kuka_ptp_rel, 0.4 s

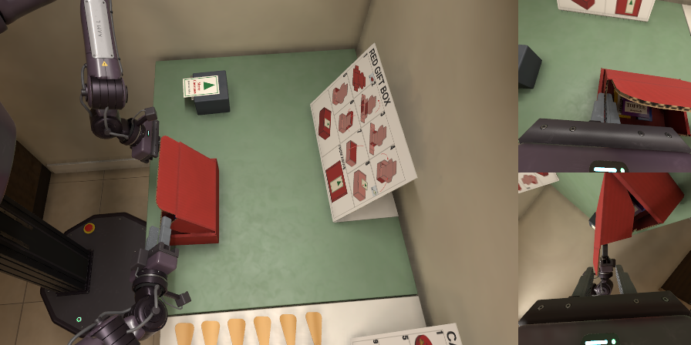R joints 80 70 -120 108 -2 43 6, 413 -114 222, 5 96 -27, -71 -16 -68, 39. L joints 85 42 -121 126 -46 -60 -22, 431 127 144, 63 -2 -77, 0 -100 3, 2. Torso joints 829. Base. Camera 615 -415 1055, 4 45 -89, 100 -9 0

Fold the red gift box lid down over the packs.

R: PTP_REL {A1 -15.54, A2 -6.15, A3 8.06, A4 -8.08, A5 18.30, A6 8.61, A7 16.58}
R: GRIP(30.1)
L: PTP_REL {A1 0.02, A2 0.03, A3 -0.06, A4 0.03, A5 0.09, A6 -0.02, A7 -0.06}
L: GRIP(0.4)
